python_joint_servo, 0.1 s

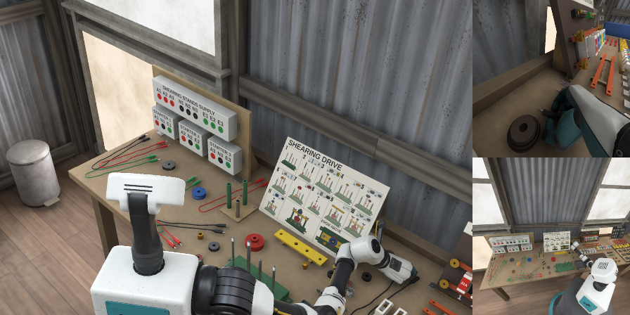R joints 23 39 67 -5 -70 110, 490 -663 -4, 47 -15 -87, -30 -95 0, 10, tips 18 29 106, 18 65 107, 6 43 74, -10 40 66, -22 39 60. Torso joints 317. Base. Camera -679 -311 1271, 80 13 -59, 16 -99 0
arm.servo_j([0.409, 0.683, 1.162, -0.094, -1.221, 1.919])
arm.gripper.move(0.010)
arm.move_thumb(0.018, 0.029, 0.106)
arm.move_index(0.018, 0.065, 0.107)
arm.move_middle(0.006, 0.043, 0.074)
arm.move_ring(-0.010, 0.040, 0.066)
arm.move_little(-0.022, 0.039, 0.060)
torso.move(0.317)
base.move(0.000, 0.000, 0.000)

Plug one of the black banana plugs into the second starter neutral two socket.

arm.servo_j([0.407, 0.679, 1.152, -0.097, -1.213, 1.920])
arm.gripper.move(0.004)
arm.move_thumb(0.018, 0.033, 0.107)
arm.move_index(0.018, 0.061, 0.108)
arm.move_little(-0.021, 0.039, 0.059)
